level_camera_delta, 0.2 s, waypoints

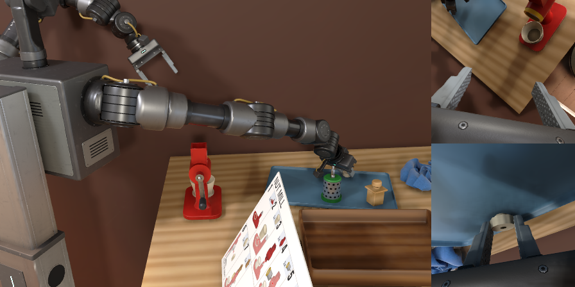R 436 744 1424, 49 74 46, -68 0 73, 30. L -191 378 1442, 54 84 -9, -81 50 -30, 84. Base. Camera 769, -2 40 92, 100 4 0

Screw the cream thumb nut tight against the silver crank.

R500482500500501500470 L500500500500500501500 B500500501
